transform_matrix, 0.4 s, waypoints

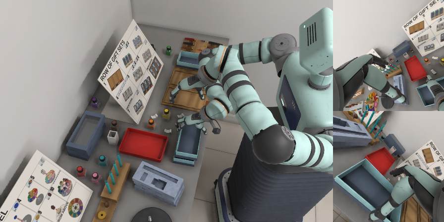R 438 -39 105, 0 -1 -100, 97 -25 0, 81, tips 13 -19 98, 17 95 102, 3 99 100. L 471 7 374, 0 0 -100, -100 0 0, 81, tips 13 10 103, 18 -89 104, 3 -90 105. Base. Camera 566 646 1142, -2 -61 -79, -100 4 0
right matrix: 0.250 0.968 0.001 0.438 0.968 -0.250 -0.005 -0.039 -0.005 0.002 -1.000 0.105; gripper: 0.081; thumb: 0.013 -0.019 0.098; index: 0.017 0.095 0.102; middle: 0.003 0.099 0.100
left matrix: 0.001 -1.000 -0.003 0.471 -1.000 -0.001 0.001 0.007 -0.001 0.003 -1.000 0.374; gripper: 0.081; thumb: 0.013 0.010 0.103; index: 0.018 -0.089 0.104; middle: 0.003 -0.090 0.105
base: 0.000 0.000 0.000

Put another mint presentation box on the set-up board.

right matrix: 0.250 0.968 0.000 0.438 0.968 -0.250 0.003 -0.040 0.003 -0.001 -1.000 0.074; gripper: 0.080; thumb: 0.013 -0.020 0.098; index: 0.018 0.098 0.099
left matrix: 0.001 -1.000 -0.004 0.471 -1.000 -0.001 0.001 0.007 -0.001 0.004 -1.000 0.374
